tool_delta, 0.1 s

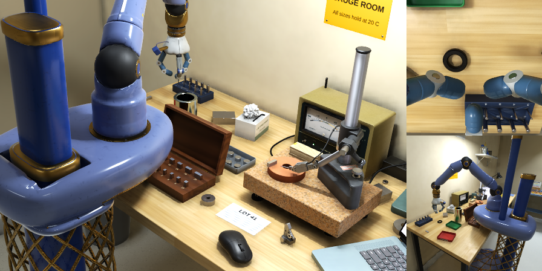R -68 807 1871, 0 100 0, -28 0 96, 21, tips 0 -18 132, 16 9 133, -16 9 132. Base. Camera 942, 2 48 87, 100 -3 0

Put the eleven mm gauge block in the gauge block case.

R503504502500500500501t500500499i500500500m500500500
